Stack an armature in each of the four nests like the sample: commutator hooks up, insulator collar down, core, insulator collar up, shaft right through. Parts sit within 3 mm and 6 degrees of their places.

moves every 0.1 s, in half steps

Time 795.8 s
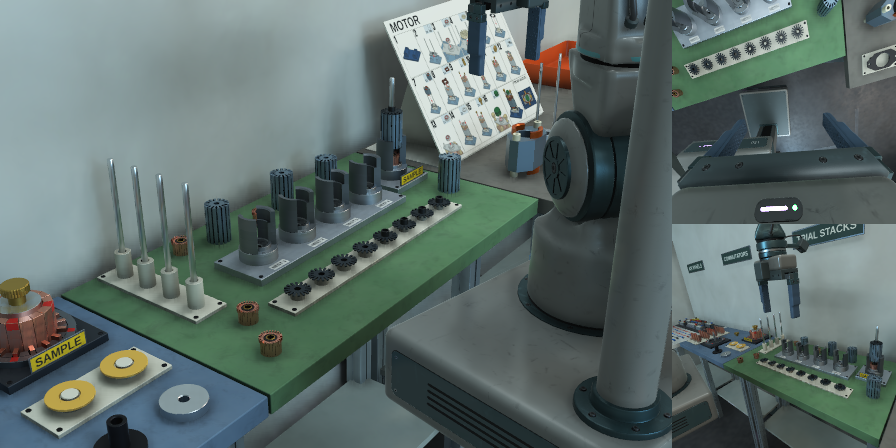C525 R554579549500600500577500563110e563486469

R500500500500500500460
R493504494500502500460
R484512487500506500460
R466524471500514500475
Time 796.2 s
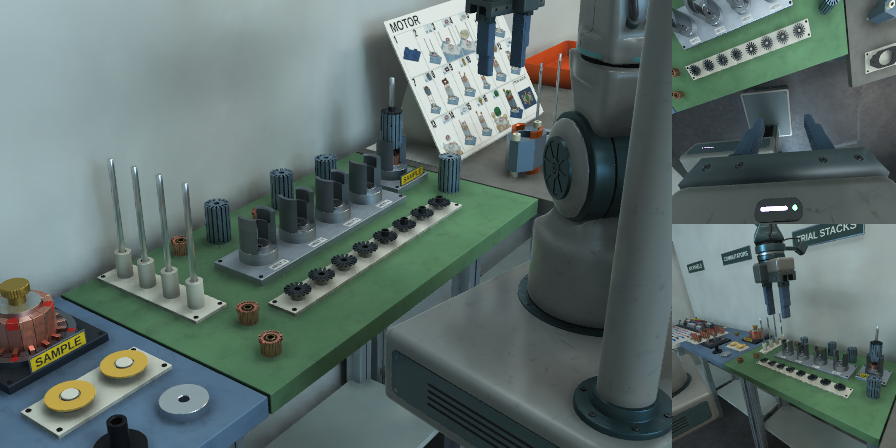C525 R552581548500600500579500561045e563486468

R445536458500524500500
R430548443500530500500
R423554437500532500500
R421554436500532500500
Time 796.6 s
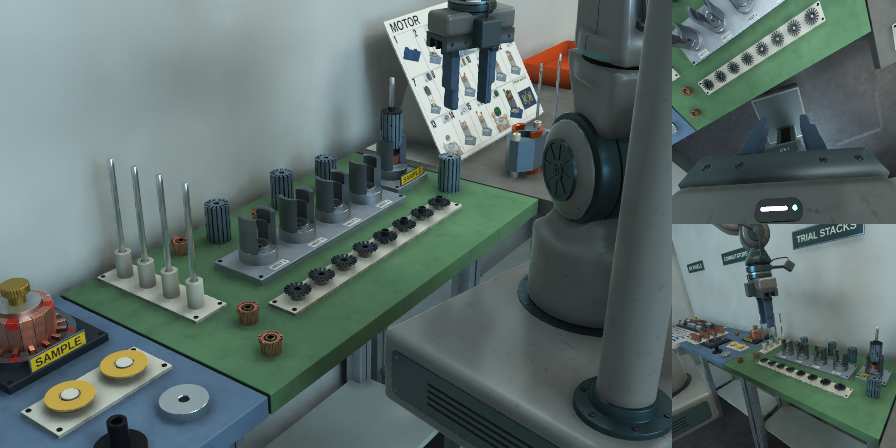C525 R538591536501600500590499543045e562486466

R421554436500534500500
R421556436501534502500
R421556436499534503500
R421556436498534501500
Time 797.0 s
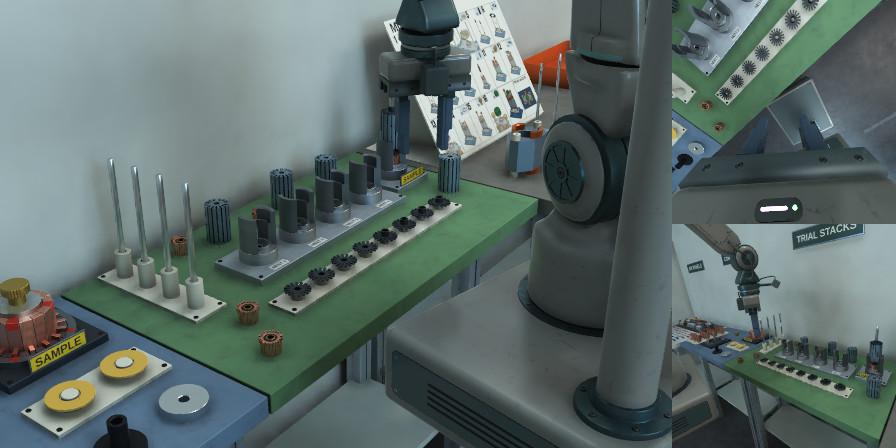C525 R521602524500600500598500521045e559486467

R421554436500534500500
R421554436500534500500
R421556436501534502500
R420558438499534503500
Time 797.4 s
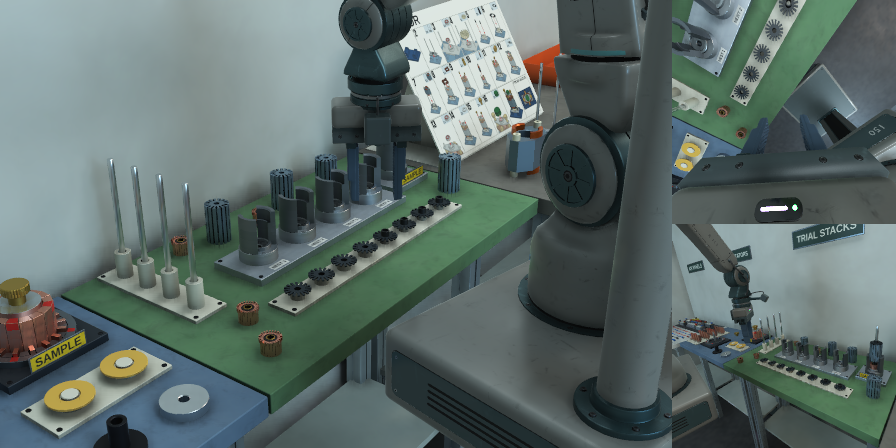C525 R504614511501600501600499497045e551488475

R421558438499534503500
R421558438500534500500
R421558438500534500500
R424562439500534500500
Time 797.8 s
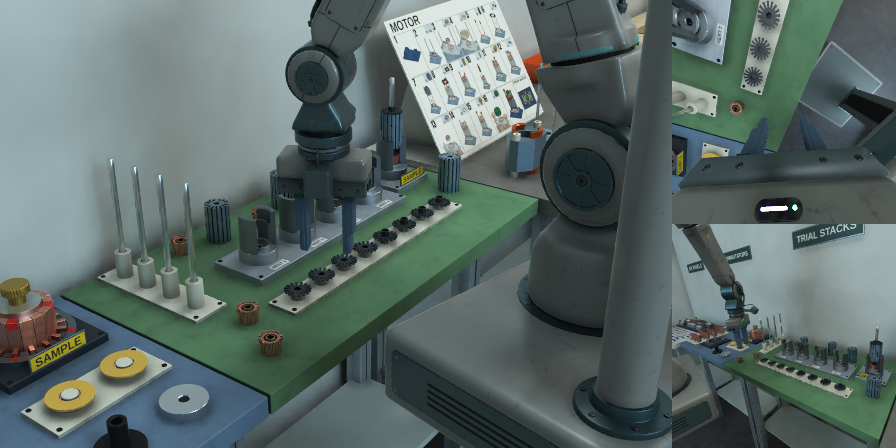C525 R488626498501600500597499474045e535493482

R427564440499536503500
R430568443499534503500
R435568449501532502500
R452560464500524500500
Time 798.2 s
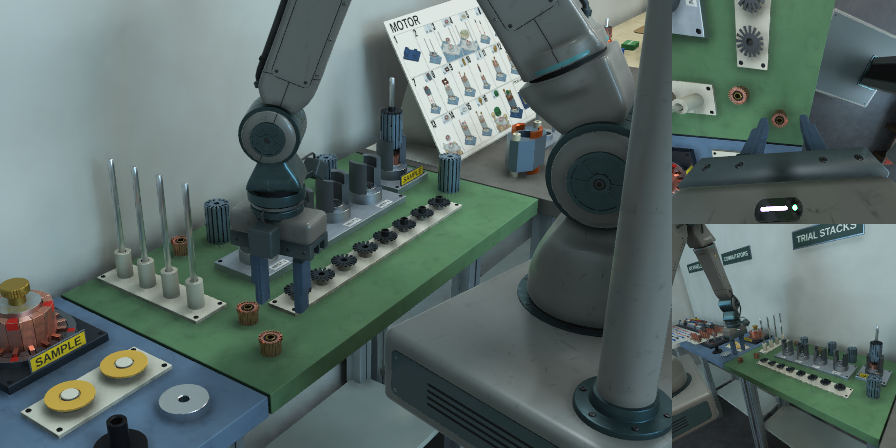C525 R474640487501600500588500452045e515501481

R473546477500516500500
R490526491
R497510497501504502500
hold
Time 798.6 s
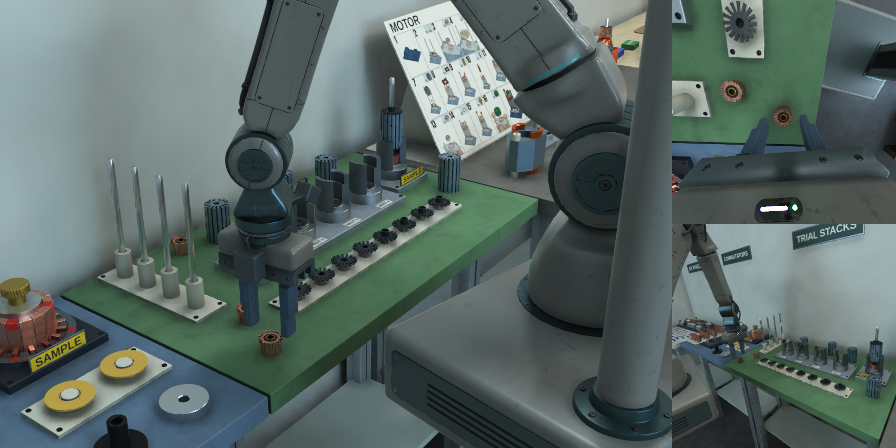C525 R471645486500600501585500448045e508506479

hold
hold
R498516501500502500500
R499530503
R499536503500502500500
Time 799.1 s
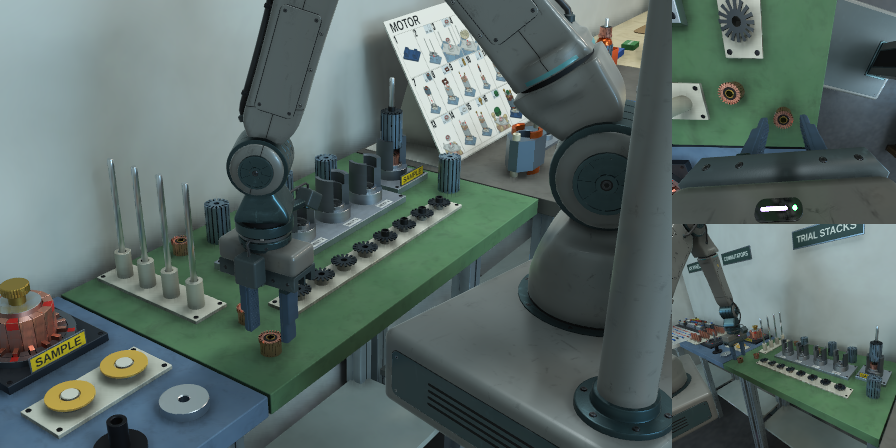C525 R471648486500600501585500447045e505508480

R500528500500502500500
R502516499
R500506500
hold
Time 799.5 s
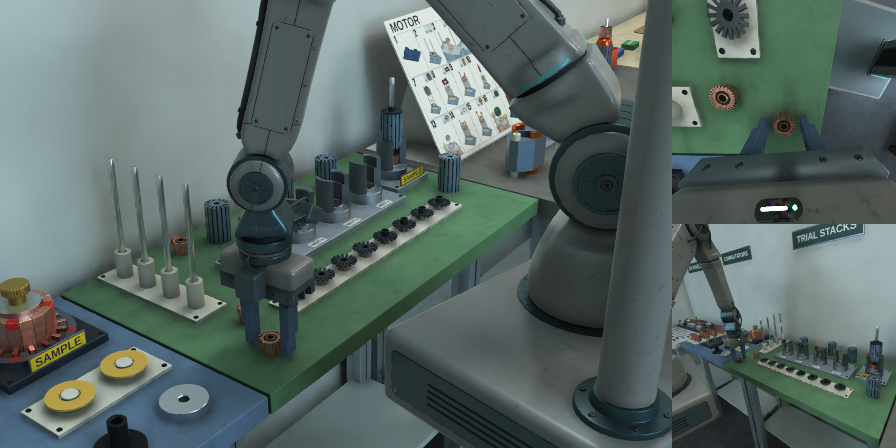C525 R471652486500600501584500446045e502511480

R500500500500500500460
R500500500500500500460
R500500500500500500463
hold
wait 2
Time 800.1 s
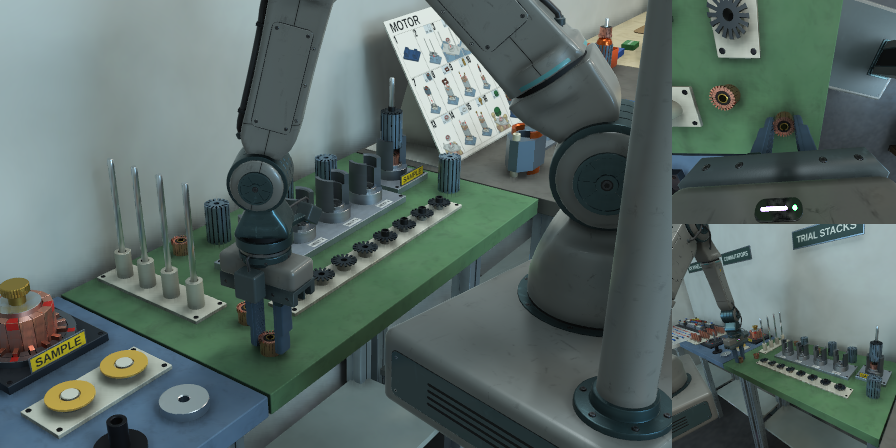C525 R471652486500600501584500446027e502511480

R501488502
R500472506
R498450525500502500500
R494438548500504500500e554468529
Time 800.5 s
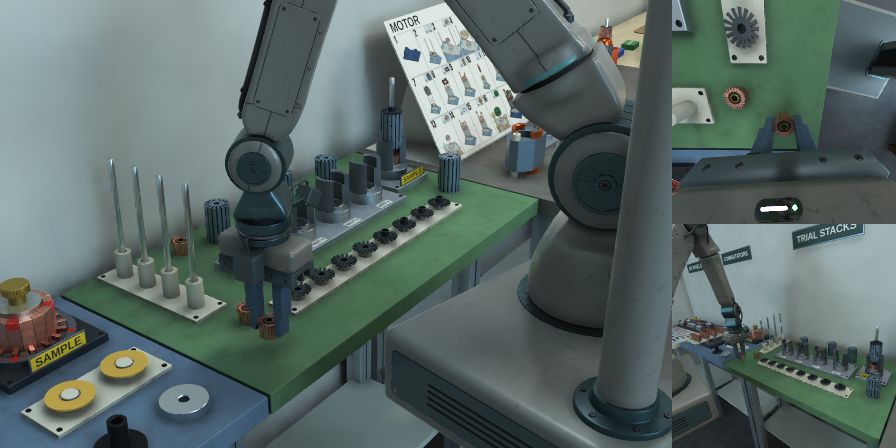C525 R471645489500600501584500445027e507507480

R490438574500506500500e554474540
R488446590
R487454597500504500500
R485460602500506500500
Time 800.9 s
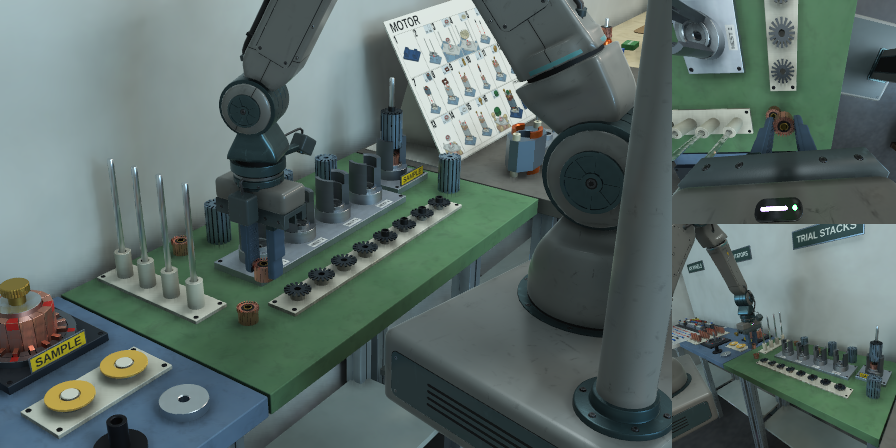C525 R469634507500600500582500442027e516504488

R485466604500506500500
R485472604500504500500
R486476606500504500500
R486478606500506500500
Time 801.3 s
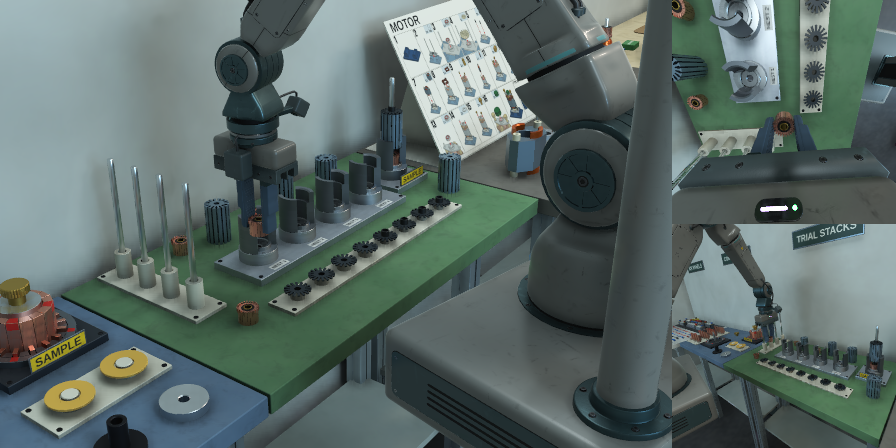C525 R466628529501600500580499439027e519506497

R486484601
R489490592500504500500
R491502567
R495510539
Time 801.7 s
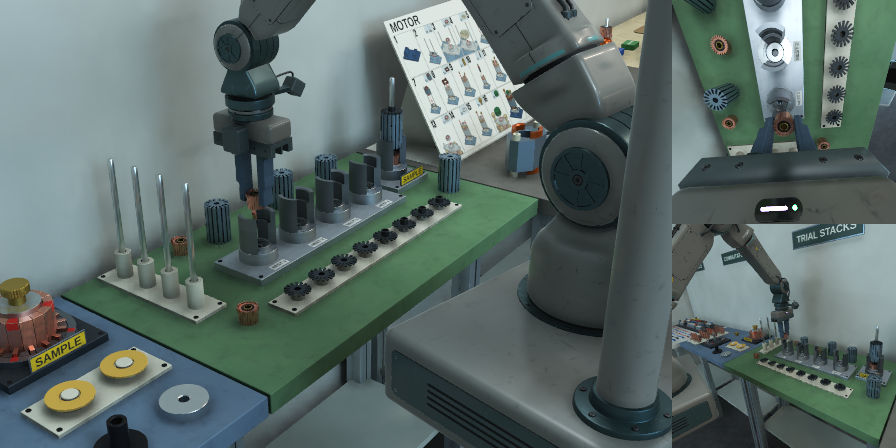C525 R464627545501600499578499438027e518511505

R497510514
hold
hold
hold
R500500500
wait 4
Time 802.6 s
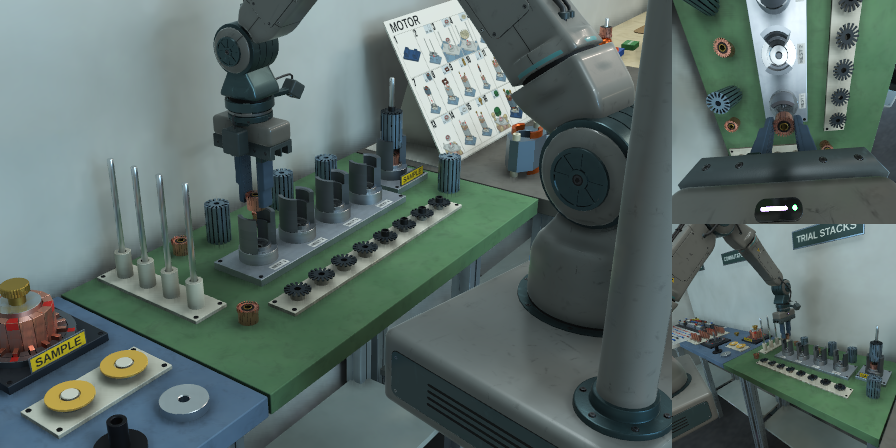C525 R464628546501600500578499438027e518512507

R500512500
R500526500
R500548500
R500562500e482530523
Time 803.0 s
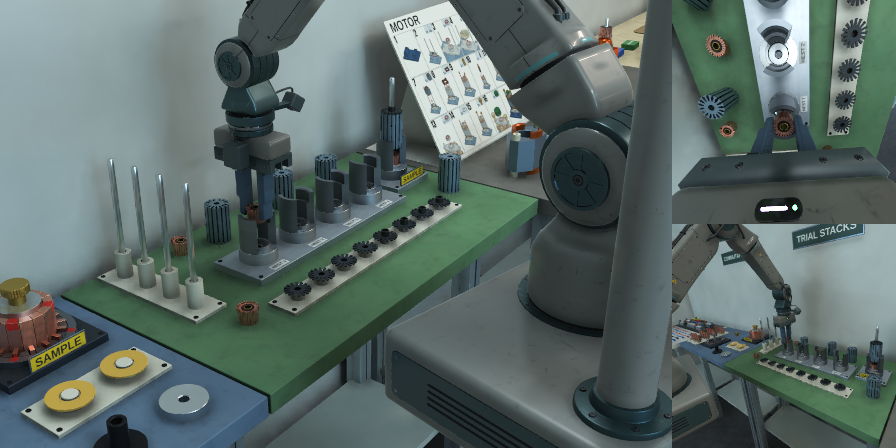C525 R464635546501600500578499438027e516515508

R500558500501502502500e483528522
R501542502e487522514
R500528500e490514507
R500518500e493512505
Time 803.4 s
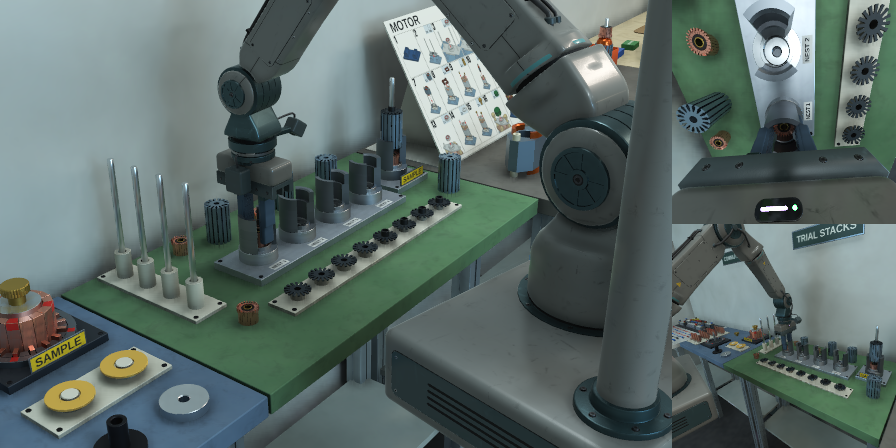C525 R464643546500600500578500437027e513519511

R500510500e497506503
Re498502501
hold
hold
R500502500500500500513
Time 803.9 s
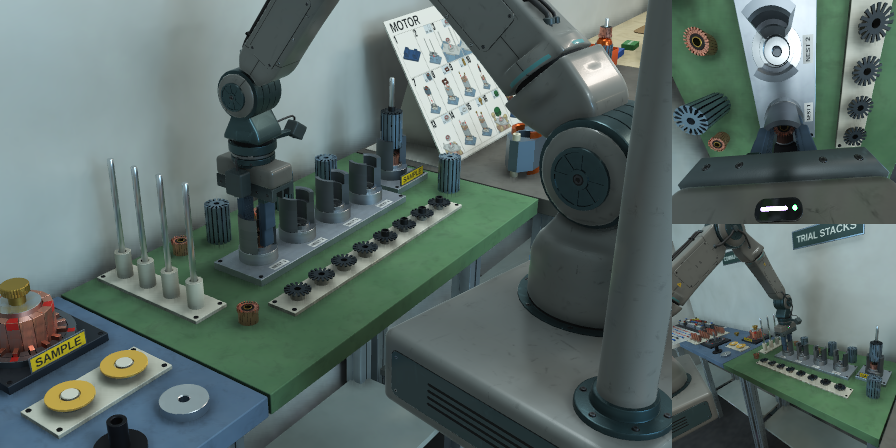C525 R464644546500600500578500437027e512520512

hold
hold
hold
R502496499
R500486500
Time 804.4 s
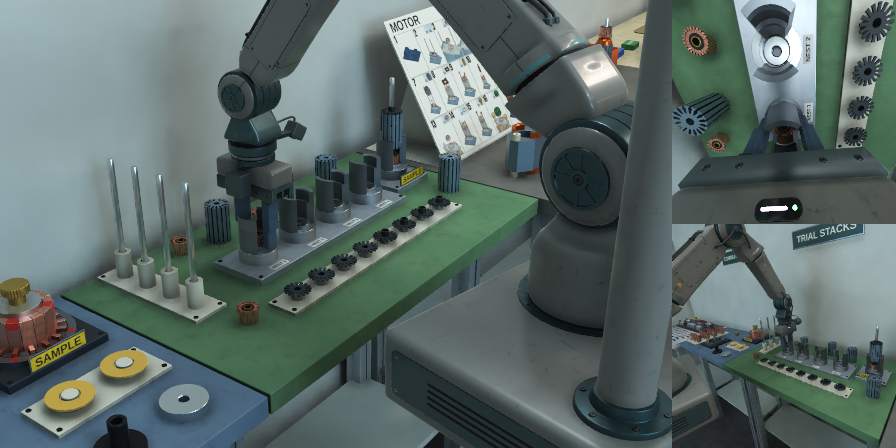C525 R464644546500600500578500437040e512520512

R500472500
R500448500
R503432497500498500500
R508434483500496500500
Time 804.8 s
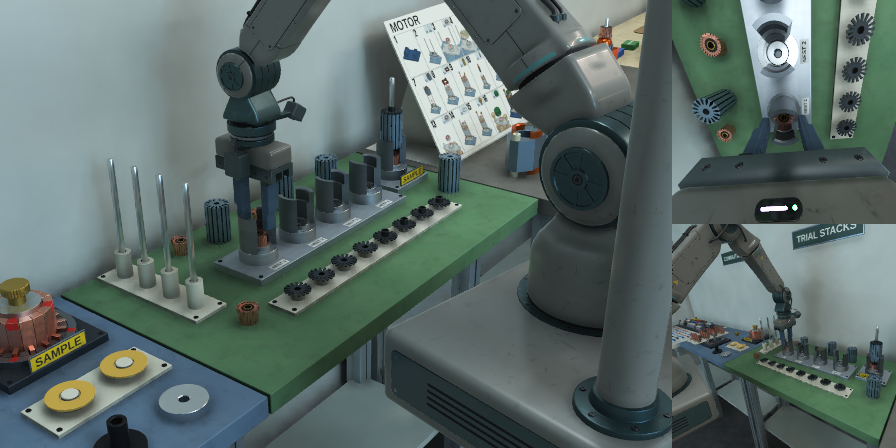C525 R464635546500600500578500437040e516515509

R516452465500492500505
R521478437499488498500
R523498412501486497500
R517514397500484500500
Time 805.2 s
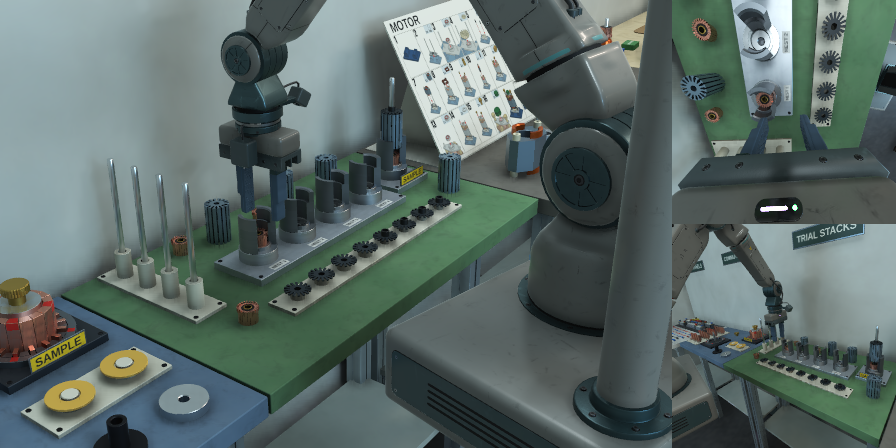C525 R468629534501600500582500443045e519507501

R506524396500484500500e495486467
R492534399500484500500
R480540406500484500500
R475548420500484500500
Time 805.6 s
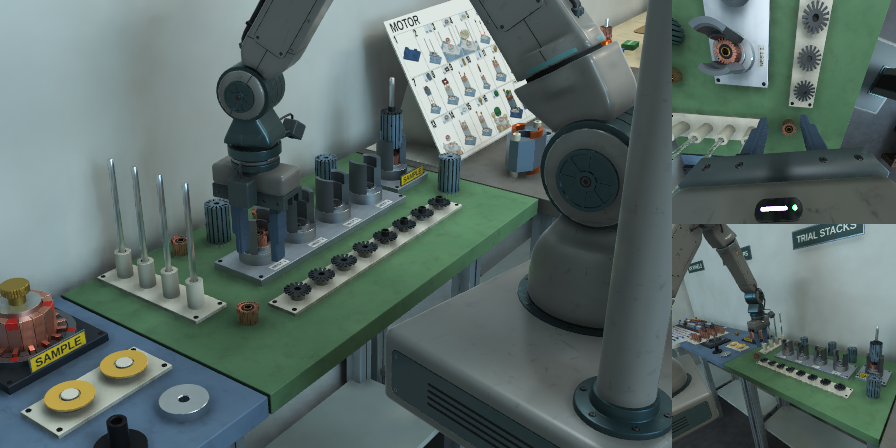C525 R466635514500600501588500453045e516506494

R476552438500486500500
R484546463
R493532483498496501500
R498516496
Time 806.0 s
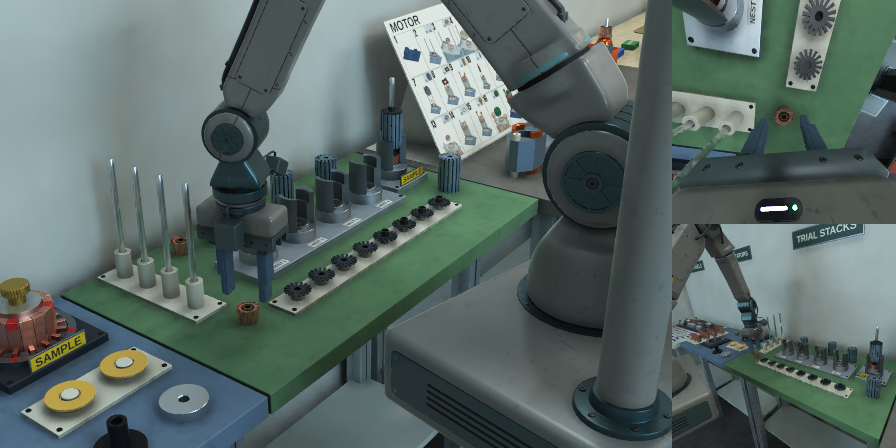C525 R463644505500600501591500459045e508511492

hold
hold
hold
hold
R500514500500510500500
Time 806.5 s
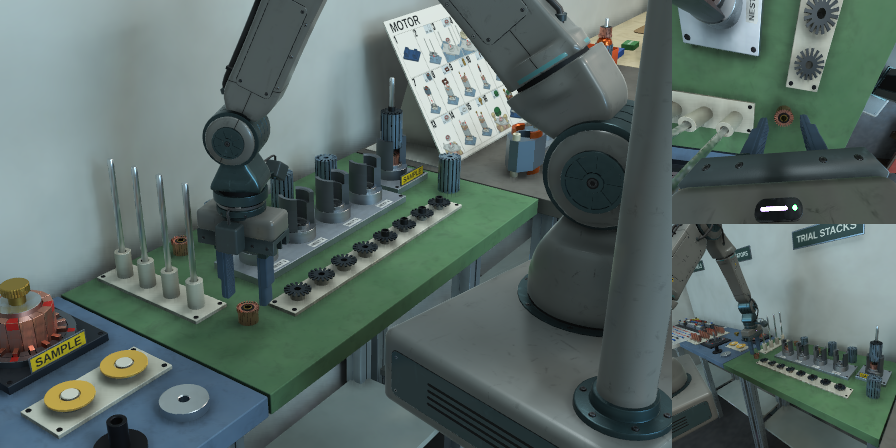C525 R463645505500600500591500459045e508511493

R498528501502518499500
R498534501501514497500
R500530500500508500500
R502518499
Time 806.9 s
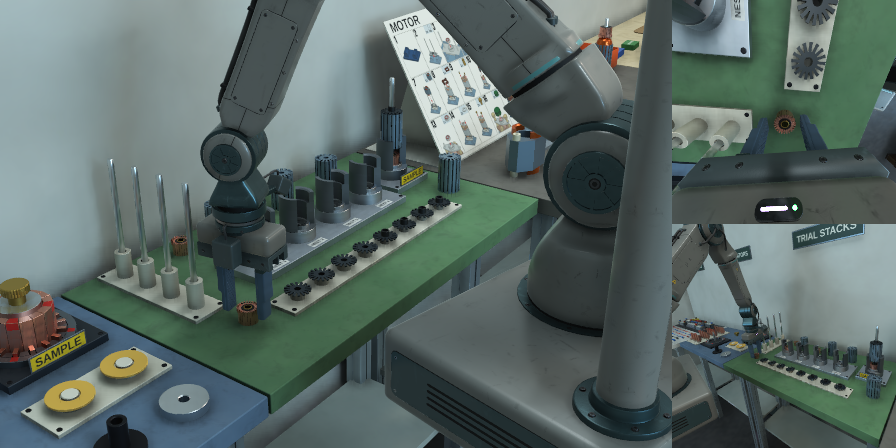C525 R462651505501600501587500451045e503515493

hold
hold
R500498500500500500460
R500498500500500500460
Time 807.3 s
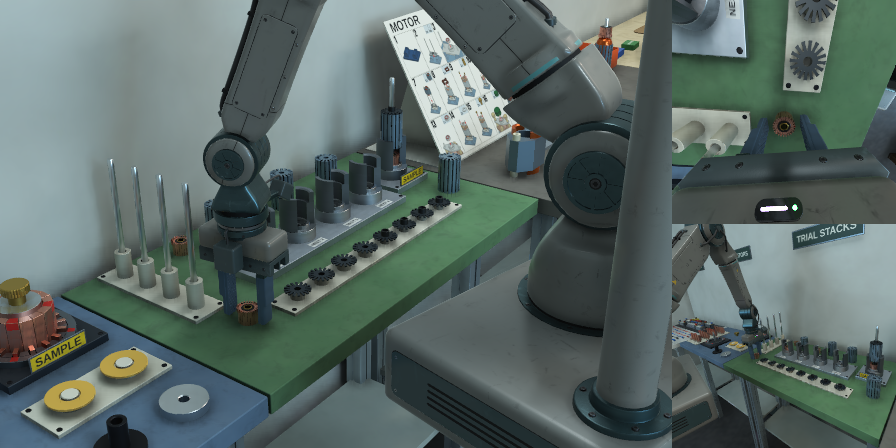C525 R463652505500600501587500451038e503515493

R500500500500500500462
hold
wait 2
R501486502
R503470507
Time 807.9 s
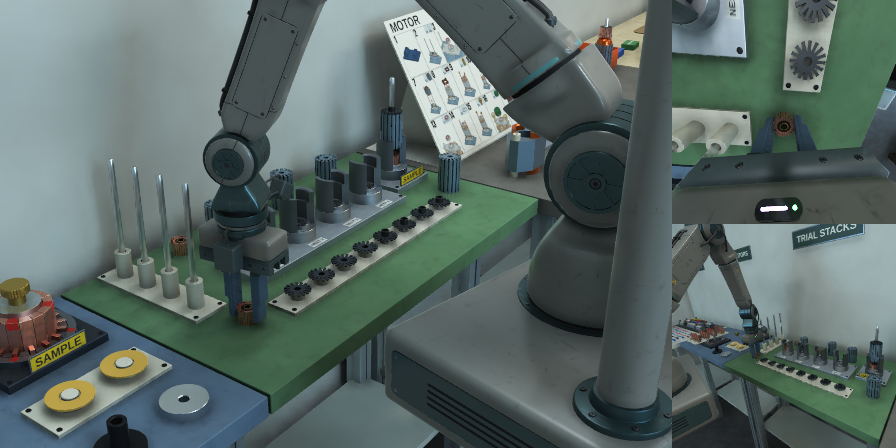C525 R463651505500600501587500451027e503515492

R515450524500504500500
R528438545500506500500
R537438567500506500500
R541446581500506500500
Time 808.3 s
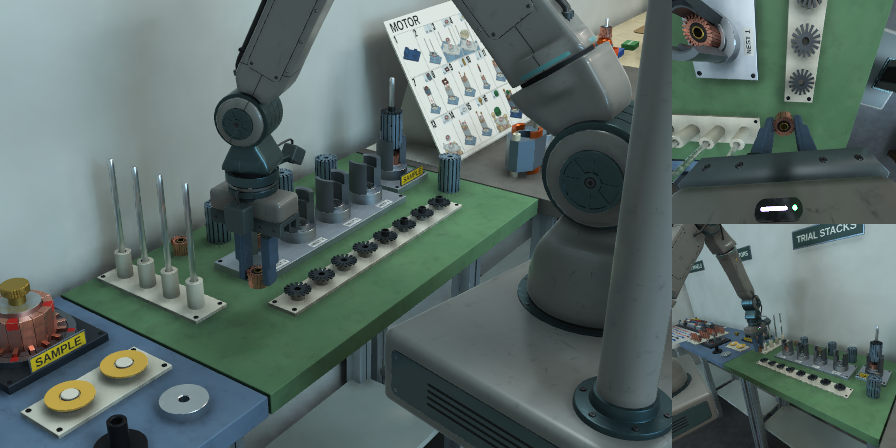C525 R467640513500600501585500448027e513508494

R541456591499508498500
R538462599499508498500e547490539
R533466603500508500500e541498541
R525470605500508500500e532504541
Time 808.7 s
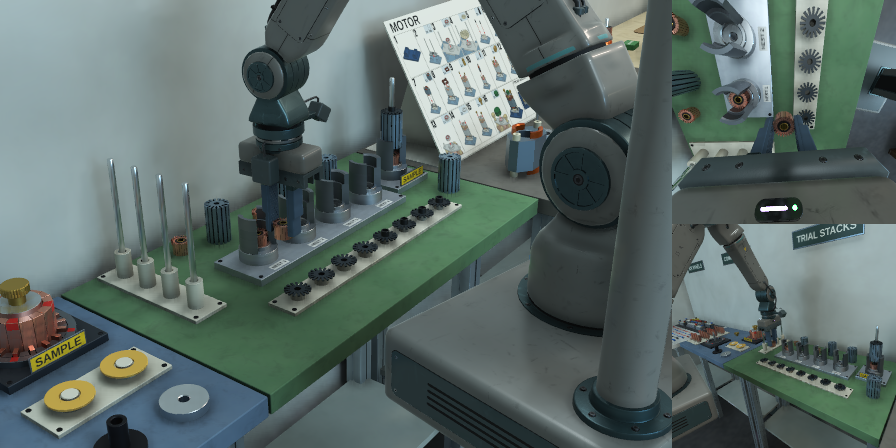C525 R476631533500600500582500443027e523505501

R518474605500508500500e523512540
R512478606502508499500
R507484603502506499500
R501492595500506500500
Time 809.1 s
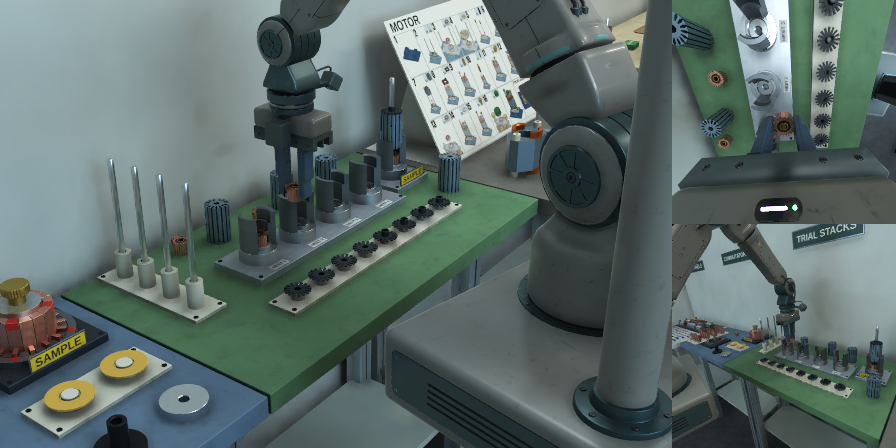C525 R479627554501600501579500439027e526509510

R497504569
R497512540
R498508516
hold
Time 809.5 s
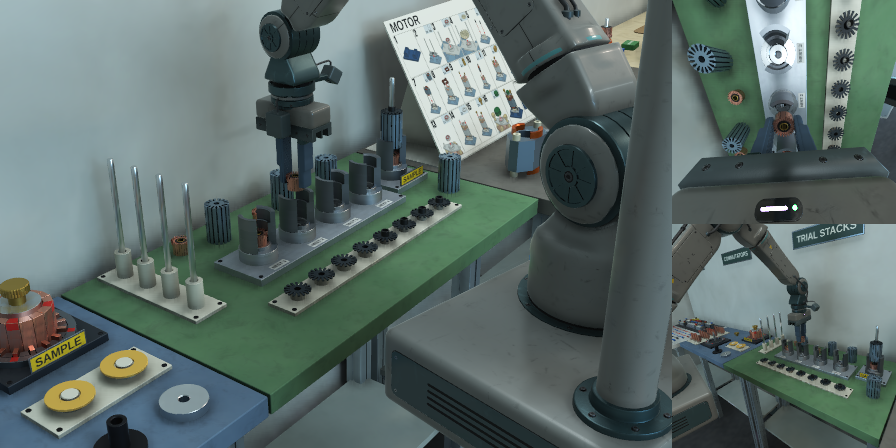C525 R479628564501600500578499438027e526514515

hold
hold
hold
R500500500500502500500
hold
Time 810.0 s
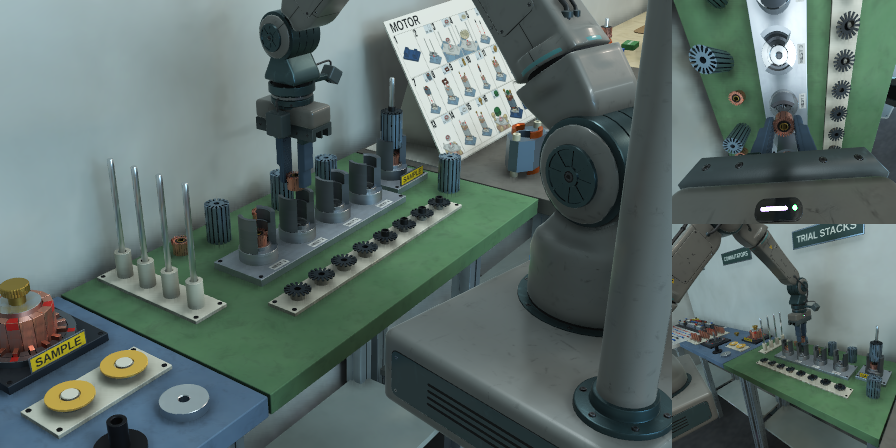C525 R479628564501600500578500437027e526514515

hold
hold
R500512500
R499526498
R499548498
